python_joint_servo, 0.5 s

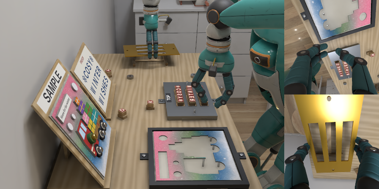R joints 109 84 -79 111 100 -85 -34, 478 -281 909, 0 0 -100, 9 100 0, 114, tips 0 -66 147, 12 66 147, -12 66 148. L joints 143 85 -111 123 -69 76 27, 424 234 954, 1 -1 -100, 85 -53 1, 20, tips 0 19 145, 12 -18 147, -12 -18 147. Torso joints 399. Base. Camera 759 965 1408, -17 -86 -49, -98 20 -1
right.servo_j([1.896, 1.470, -1.378, 1.936, 1.751, -1.478, -0.591])
right.gripper.move(0.114)
right.move_thumb(0.000, -0.066, 0.147)
right.move_index(0.012, 0.066, 0.147)
right.move_middle(-0.012, 0.066, 0.148)
left.servo_j([2.504, 1.477, -1.935, 2.138, -1.207, 1.321, 0.473])
left.gripper.move(0.020)
left.move_thumb(0.000, 0.019, 0.145)
left.move_index(0.012, -0.018, 0.147)
left.move_middle(-0.012, -0.018, 0.147)
torso.move(0.399)
base.move(0.000, 0.000, 0.000)

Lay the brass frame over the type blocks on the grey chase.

right.servo_j([1.989, 1.261, -1.368, 1.994, 1.764, -1.508, -0.717])
right.gripper.move(0.099)
right.move_thumb(0.000, -0.042, 0.149)
right.move_index(0.012, 0.046, 0.151)
right.move_middle(-0.012, 0.048, 0.151)
left.servo_j([2.506, 1.479, -1.934, 2.139, -1.206, 1.323, 0.473])
left.gripper.move(0.019)
left.move_index(0.012, -0.018, 0.146)
